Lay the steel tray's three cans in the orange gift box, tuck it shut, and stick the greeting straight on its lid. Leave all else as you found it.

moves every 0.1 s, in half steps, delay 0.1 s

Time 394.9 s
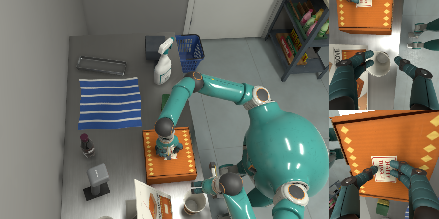C558 R525801388517599503402517486026t500477645i512520646m488521646e547758453 L557780344482595524598515513046t500532645i512469646m488469646e600757271

R506502500
R510498501m500501502
R521498504i500502501
R530500503i500501500
R521506504i500499500
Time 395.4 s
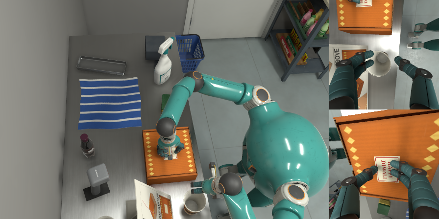C558 R529800388517599503402517486027t500477645i512522647m488522647e547758455 L557780344482595524598515513046t500532645i512469646m488469646e600757271

R507510501
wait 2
Rm500501500
hold
R504504501
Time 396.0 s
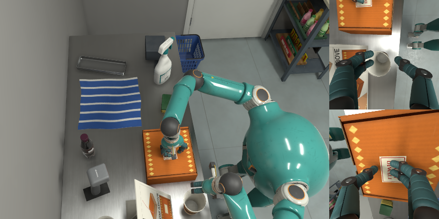C558 R530801389516599503402517486026t500477645i512521646m488521646e547758455 L557780344482595524598515513046t500532645i512469646m488469646e600757271

R511498503
R521498504e505488510
R528498505e505490515
R520504502
